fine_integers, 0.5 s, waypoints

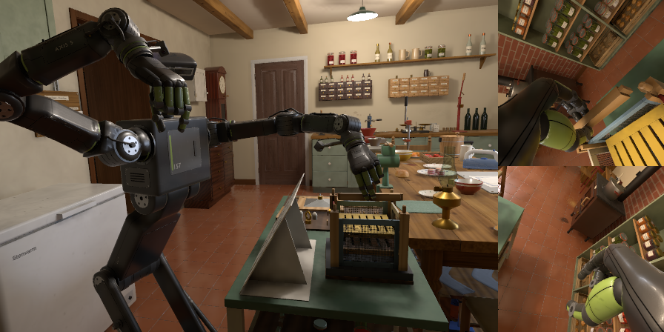R 375 -359 487, 0 0 -100, 100 0 0, 22, tips 15 21 124, 15 72 125, 6 43 74, -10 40 66, -21 39 60. L 678 101 259, 34 10 -94, -29 96 0, 12, tips 15 -34 125, 23 -60 126, 6 -61 126, -10 -41 63, -21 -40 57. Base. Camera 847 -871 514, -49 85 -17, 87 49 -4
37542,-35859,48668,-22194,-22197,6,2161,1463,2114,12415,1516,7202,12505,604,4347,7442,-1005,4007,6591,-2135,3926,5953,67818,10147,25859,-4114,27556,760,1156,1540,-3371,12453,2342,-5958,12551,642,-6097,12551,-966,-4072,6322,-2088,-3991,5718,0,0,0

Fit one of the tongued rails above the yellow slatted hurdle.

37551,-35852,48672,-22200,-22201,21,2155,1475,2098,12417,1501,7220,12507,598,4348,7452,-1010,4008,6589,-2104,3928,5967,67632,10010,24395,-4606,27061,924,828,1545,-3568,12454,2342,-5858,12551,623,-5996,12443,-966,-4073,6424,-2088,-3891,5821,-1,-3,2
